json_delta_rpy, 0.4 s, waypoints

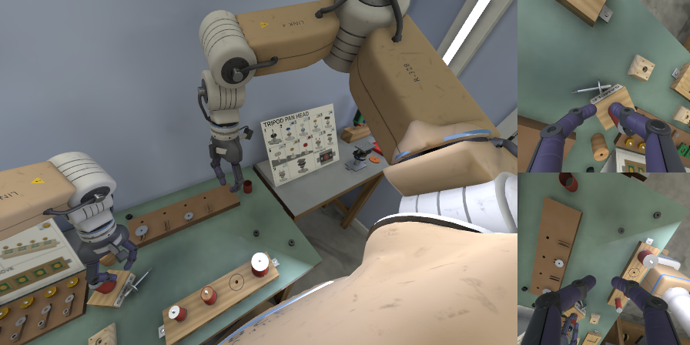R 387 -173 268, -2 11 -99, -98 -21 0, 20, tips 0 -19 146, 0 18 147. L 424 151 110, -12 22 -97, -41 88 26, 18, tips 0 17 146, 0 -17 146. Base. Camera 84 -51 611, 58 -44 -69, -60 -80 0

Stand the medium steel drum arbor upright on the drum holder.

{"right": {"position": {"x": -0.6, "y": -13.6, "z": 9.0}, "rotation": {"roll": -6.2, "pitch": -1.2, "yaw": 2.6}, "index": {"index_x": 0.0, "index_y": -0.1, "index_z": 0.0}}, "left": {"position": {"x": -4.5, "y": -1.3, "z": -31.2}, "rotation": {"roll": 0.9, "pitch": -0.6, "yaw": 7.0}, "thumb": {"thumb_x": 0.0, "thumb_y": -0.1, "thumb_z": -0.6}, "index": {"index_x": 0.0, "index_y": -0.4, "index_z": 0.1}}, "base": {"forward": 0.2, "left": 0.0, "turn_left": 0.0}}
